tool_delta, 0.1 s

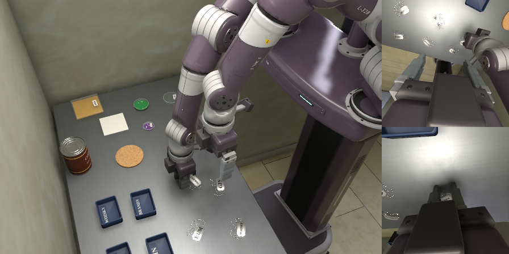R -21 932 629, 0 100 0, -43 0 90, 29. L 62 710 539, 0 100 0, -46 0 89, 94. Camera 1764, 1 74 67, 100 -1 0

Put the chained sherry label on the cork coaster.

R501500500500500500476 L500500500
